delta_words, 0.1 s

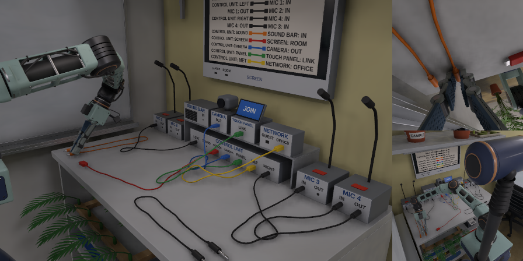R -446 466 1190, -48 82 -32, 55 -1 -84, 11. Base. Camera 1309, 0 32 95, 100 0 0

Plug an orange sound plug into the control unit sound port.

R right 4 up 14 tipaway 0 close 11 B500500500
